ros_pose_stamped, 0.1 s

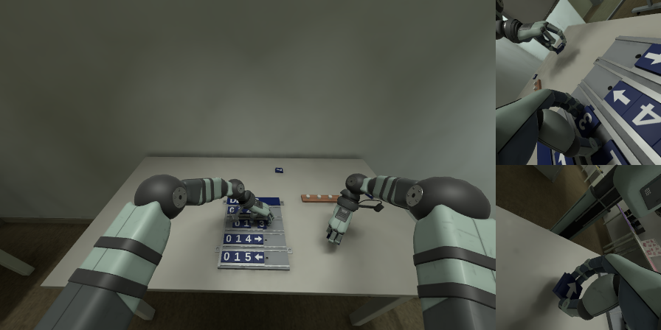R 477 -298 60, 0 0 -100, -79 61 0, 32, tips 13 16 104, 20 61 105, 6 61 105, -8 34 51. L 548 -38 26, 0 0 -100, -1 100 0, 48, tips 13 -9 105, 20 -69 106, 5 -69 105, -8 -34 53. Base. Camera 142 0 642, 78 2 -62, 3 -100 0
right_pose: {position: {x: 0.4769, y: -0.2977, z: 0.0598}, orientation: {x: -0.439, y: 0.898, z: 0.001, w: 0.000}}
right_gripper: {position: 0.0321}
right_thumb: {thumb_x: 0.0127, thumb_y: 0.0161, thumb_z: 0.1045}
right_index: {index_x: 0.0204, index_y: 0.0606, index_z: 0.1050}
right_middle: {middle_x: 0.0058, middle_y: 0.0611, middle_z: 0.1050}
right_ring: {ring_x: -0.0080, ring_y: 0.0338, ring_z: 0.0507}
left_pose: {position: {x: 0.5479, y: -0.0384, z: 0.0259}, orientation: {x: 0.004, y: -1.000, z: 0.001, w: 0.002}}
left_gripper: {position: 0.0479}
left_thumb: {thumb_x: 0.0132, thumb_y: -0.0087, thumb_z: 0.1046}
left_index: {index_x: 0.0203, index_y: -0.0694, index_z: 0.1056}
left_middle: {middle_x: 0.0049, middle_y: -0.0689, middle_z: 0.1051}
left_ring: {ring_x: -0.0082, ring_y: -0.0337, ring_z: 0.0532}
base: {forward: 0.0000, left: 0.0000, turn_left: 0.000}

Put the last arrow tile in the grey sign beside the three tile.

right_pose: {position: {x: 0.4941, y: -0.2523, z: 0.0745}, orientation: {x: -0.346, y: 0.938, z: 0.000, w: 0.002}}
right_gripper: {position: 0.0174}
right_thumb: {thumb_x: 0.0137, thumb_y: 0.0303, thumb_z: 0.1018}
right_index: {index_x: 0.0192, index_y: 0.0536, index_z: 0.1037}
right_middle: {middle_x: 0.0054, middle_y: 0.0541, middle_z: 0.1029}
right_ring: {ring_x: -0.0080, ring_y: 0.0338, ring_z: 0.0490}
left_pose: {position: {x: 0.5478, y: -0.0295, z: 0.0288}, orientation: {x: 0.004, y: -1.000, z: 0.000, w: 0.003}}
left_gripper: {position: 0.0481}
left_thumb: {thumb_x: 0.0132, thumb_y: -0.0088, thumb_z: 0.1046}
left_index: {index_x: 0.0203, index_y: -0.0699, index_z: 0.1056}
left_middle: {middle_x: 0.0049, middle_y: -0.0691, middle_z: 0.1051}
left_ring: {ring_x: -0.0082, ring_y: -0.0339, ring_z: 0.0547}
base: {forward: 0.0002, left: -0.0001, turn_left: 0.000}
